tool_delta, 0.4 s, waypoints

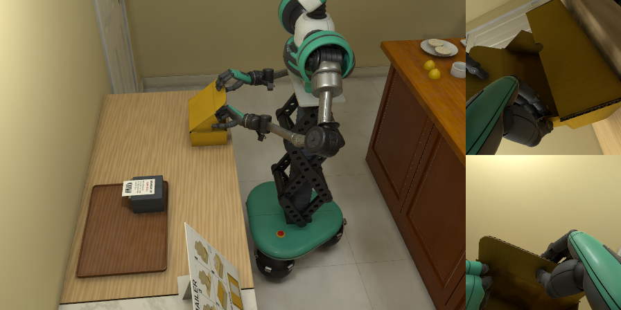R -46 1040 1588, -78 51 -35, -52 -85 -7, 0, tips 16 44 121, 20 55 124, 4 55 124, -13 55 122, -28 58 109. L -74 1139 1485, -95 25 -21, 25 17 -95, 0, tips 14 -34 124, 20 -45 122, 4 -48 125, -12 -49 119, -27 -50 109. Base. Camera 2126, 0 66 75, 100 0 0

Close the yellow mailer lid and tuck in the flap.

R500500500500500500500t504528484i500482492m501491496r501495498l501498499 L502500500500500500502t500503499i500497500m501497499r500497500l499497500 B500500500
